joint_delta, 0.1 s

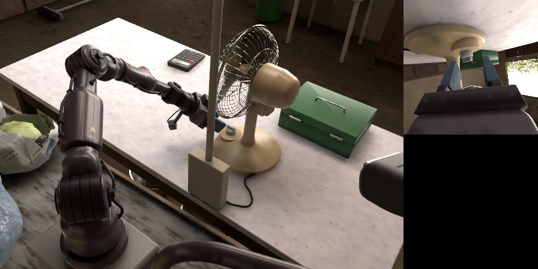R joints -50 68 -42 86 -26 21 100, 537 90 83, 58 -49 -65, 65 76 0, 46. Camera -228 -420 833, 60 45 -66, 62 -79 3

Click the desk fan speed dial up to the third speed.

R496510493495502502509500
